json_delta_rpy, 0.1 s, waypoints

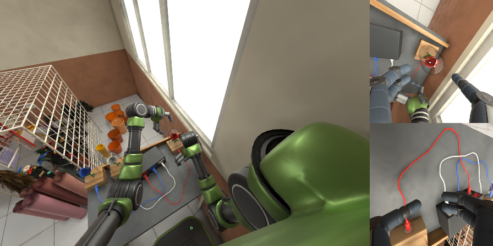R 431 -204 897, 2 47 -88, -11 88 46, 34, tips 0 -26 130, 12 25 130, -12 25 131. L 615 -198 1070, -3 -31 -95, 38 -88 28, 80, tips 0 49 146, 12 -48 146, -12 -48 146. Base. Camera 104 -42 1634, 60 -35 -72, -50 -87 0

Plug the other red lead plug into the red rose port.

{"done": true}
